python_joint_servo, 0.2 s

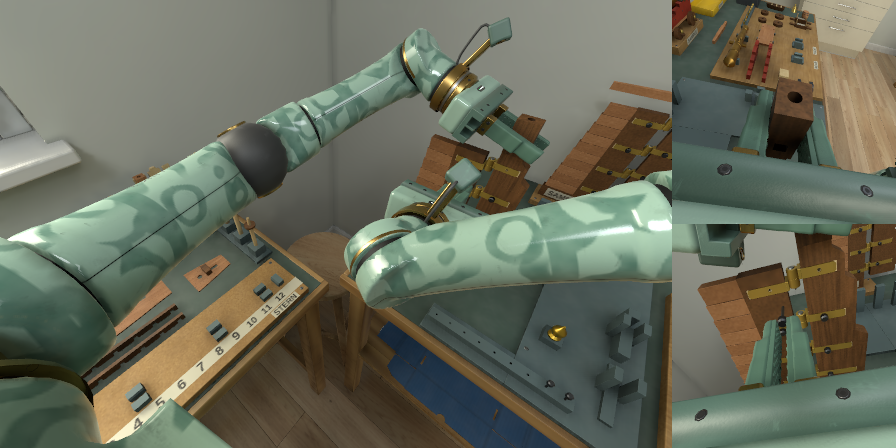R joints 116 -7 -115 103 81 -137 -4, 563 40 215, 97 -18 -16, -18 -98 -1, 7. L joints 91 12 -57 51 -80 93 -97, 619 -30 276, -20 -93 -32, -98 21 0, 22. Torso joints 235. Base. Camera 183 39 482, 61 34 -71, 48 -88 0
right.servo_j([2.023, -0.122, -2.010, 1.801, 1.407, -2.387, -0.069])
right.gripper.move(0.007)
left.servo_j([1.592, 0.215, -0.987, 0.882, -1.403, 1.631, -1.692])
left.gripper.move(0.022)
torso.move(0.235)
base.move(0.000, 0.000, 0.000)

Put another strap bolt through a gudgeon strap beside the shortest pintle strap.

right.servo_j([2.015, -0.141, -2.039, 1.743, 1.335, -2.373, -0.090])
right.gripper.move(0.000)
left.servo_j([1.591, 0.220, -0.986, 0.890, -1.403, 1.628, -1.682])
left.gripper.move(0.020)
